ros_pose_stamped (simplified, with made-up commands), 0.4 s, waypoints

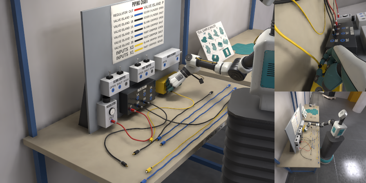R 560 -469 44, 59 -17 -79, 28 96 0, 2, tips 18 34 106, 19 58 108, 6 45 62, -10 43 55, -22 42 50. Base. Camera 10 1554 963, 32 -86 -40, -94 -35 -1
pose: {position: {x: 0.5604, y: -0.4687, z: 0.0436}, orientation: {x: 0.135, y: 0.937, z: -0.045, w: 0.319}}
gripper: {position: 0.0022}
thumb: {thumb_x: 0.0183, thumb_y: 0.0344, thumb_z: 0.1058}
index: {index_x: 0.0188, index_y: 0.0579, index_z: 0.1075}
middle: {middle_x: 0.0065, middle_y: 0.0452, middle_z: 0.0624}
ring: {ring_x: -0.0099, ring_y: 0.0433, ring_z: 0.0554}
little: {little_x: -0.0224, little_y: 0.0416, little_z: 0.0505}
base: {forward: 0.0000, left: 0.0000, turn_left: 0.000}

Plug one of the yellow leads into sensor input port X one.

pose: {position: {x: 0.5634, y: -0.4715, z: 0.0477}, orientation: {x: 0.128, y: 0.899, z: -0.059, w: 0.415}}
gripper: {position: 0.0000}
thumb: {thumb_x: 0.0190, thumb_y: 0.0418, thumb_z: 0.1023}
index: {index_x: 0.0202, index_y: 0.0495, index_z: 0.1020}
middle: {middle_x: 0.0065, middle_y: 0.0453, middle_z: 0.0630}
ring: {ring_x: -0.0100, ring_y: 0.0435, ring_z: 0.0553}
little: {little_x: -0.0221, little_y: 0.0415, little_z: 0.0504}
